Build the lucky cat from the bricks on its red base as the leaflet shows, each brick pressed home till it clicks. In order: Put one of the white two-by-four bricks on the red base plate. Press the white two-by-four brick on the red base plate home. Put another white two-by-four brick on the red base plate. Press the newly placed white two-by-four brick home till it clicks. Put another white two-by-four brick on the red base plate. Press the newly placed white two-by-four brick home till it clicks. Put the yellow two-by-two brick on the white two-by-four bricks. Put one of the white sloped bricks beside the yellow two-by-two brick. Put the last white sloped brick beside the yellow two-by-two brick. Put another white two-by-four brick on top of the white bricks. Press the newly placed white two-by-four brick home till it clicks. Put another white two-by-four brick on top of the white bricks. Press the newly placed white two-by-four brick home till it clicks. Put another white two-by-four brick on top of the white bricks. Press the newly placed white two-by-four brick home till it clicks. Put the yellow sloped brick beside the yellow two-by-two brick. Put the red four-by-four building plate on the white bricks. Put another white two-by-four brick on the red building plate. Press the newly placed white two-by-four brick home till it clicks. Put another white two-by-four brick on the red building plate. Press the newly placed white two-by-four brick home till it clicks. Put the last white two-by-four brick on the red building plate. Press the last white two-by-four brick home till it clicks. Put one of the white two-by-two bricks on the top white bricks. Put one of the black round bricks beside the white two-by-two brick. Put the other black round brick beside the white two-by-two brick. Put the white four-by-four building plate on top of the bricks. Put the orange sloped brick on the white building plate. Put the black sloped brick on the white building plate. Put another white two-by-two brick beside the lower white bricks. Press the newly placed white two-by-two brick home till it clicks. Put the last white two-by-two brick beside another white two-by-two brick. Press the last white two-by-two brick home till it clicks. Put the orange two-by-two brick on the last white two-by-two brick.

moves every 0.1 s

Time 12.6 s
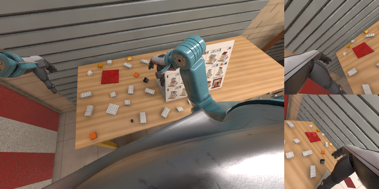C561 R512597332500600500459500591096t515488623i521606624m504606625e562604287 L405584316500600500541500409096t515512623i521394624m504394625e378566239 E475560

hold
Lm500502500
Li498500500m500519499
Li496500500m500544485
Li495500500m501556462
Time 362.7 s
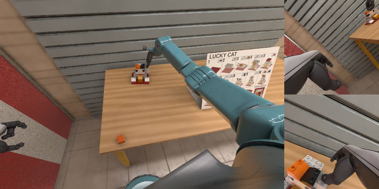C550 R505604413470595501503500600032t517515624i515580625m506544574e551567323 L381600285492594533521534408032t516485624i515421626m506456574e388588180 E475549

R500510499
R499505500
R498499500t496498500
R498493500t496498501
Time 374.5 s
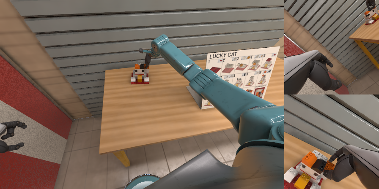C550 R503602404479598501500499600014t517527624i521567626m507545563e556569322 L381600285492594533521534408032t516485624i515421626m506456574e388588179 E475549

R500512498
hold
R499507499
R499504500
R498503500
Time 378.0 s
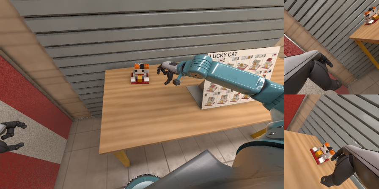C550 R524595360482595526450468581040t515509625i515584625m507544574e607563295 L381599285493594533521534408032t516485624i515421626m506456574e388588179 E475549

R512515466505489500500
R506514479502494500500
R503509491
hold
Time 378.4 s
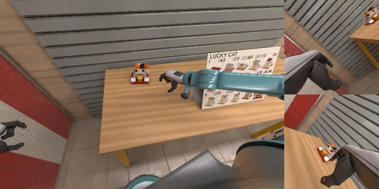C550 R527599352480594528444465575040t515509625i515584625m507544574e615549290 L381599285492594533521534408032t516485624i515421626m506456574e388588179 E475549

hold
hold
hold
R500500500
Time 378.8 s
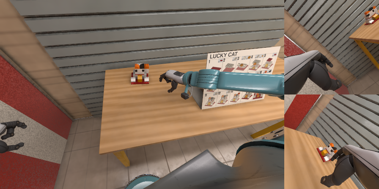C550 R527599352480594528444466576040t515509625i515584625m507544574e615549290 L381599285492594533521534408032t516485624i515421626m506456574e388588179 E475549

hold
hold
hold
hold
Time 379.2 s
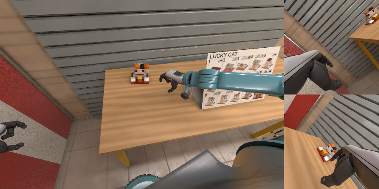C550 R527599352480594528444466576040t515509625i515584625m507544574e615549290 L381599285492594533521534408032t516485624i515421626m506456574e388588179 E475549

done
